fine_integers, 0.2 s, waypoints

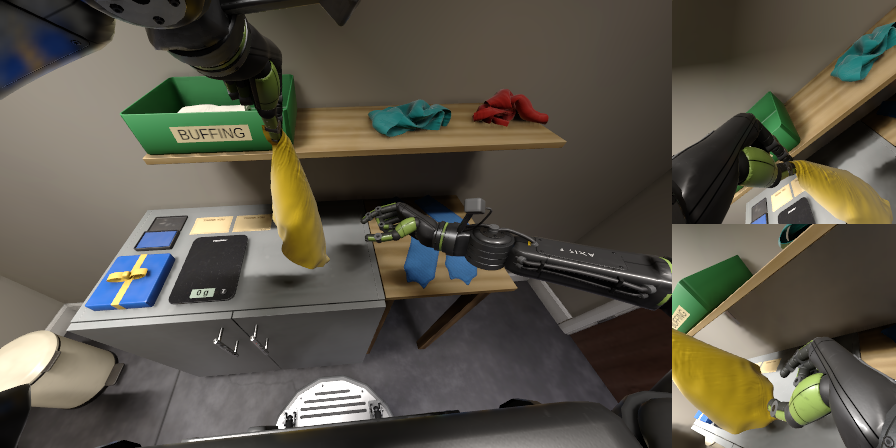R 415 -105 1008, -2 95 -30, 100 2 -1, 19, tips 15 23 125, 15 71 126, 6 43 74, -10 40 66, -22 39 60. L 420 53 1235, 23 1 -97, -97 8 -23, 0, tips 15 -39 125, 17 -52 126, 6 -45 63, -10 -43 56, -22 -42 51. Base. Camera 101 -8 1381, 67 -5 -74, -8 -100 0
41507,-10482,100849,-14169,-14371,-10264,1923,1490,2270,12463,1517,7066,12565,617,4321,7374,-973,3994,6650,-2151,3918,5996,41984,5304,123537,-20022,21699,-2280,0,1550,-3908,12546,1650,-5194,12577,615,-4466,6298,-994,-4321,5580,-2196,-4199,5091,0,0,0

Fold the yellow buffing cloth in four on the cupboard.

41512,-10468,100852,-14163,-14377,-10268,1903,1451,2229,12457,1499,7051,12564,605,4349,7350,-973,3994,6660,-2085,3926,5958,41852,5318,123549,-18960,22309,-2273,0,1967,-7751,10483,2396,-1616,10512,615,-4442,6319,-1004,-4346,5559,-2148,-4176,5126,1,5,0
